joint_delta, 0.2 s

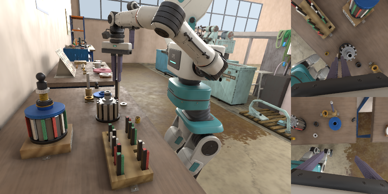R joints -8 126 36 96 -49 107 -153, 350 -369 349, 0 0 -100, 0 -100 0, 128. L joints 123 25 -105 91 -60 90 -50, 450 97 223, 0 1 -100, 93 -37 -1, 12. Torso joints 342. Base. Camera 446 897 419, -16 -93 -33, -99 15 6

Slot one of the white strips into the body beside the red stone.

R500499499501500499500500 L491489504501497489494495 B500500500
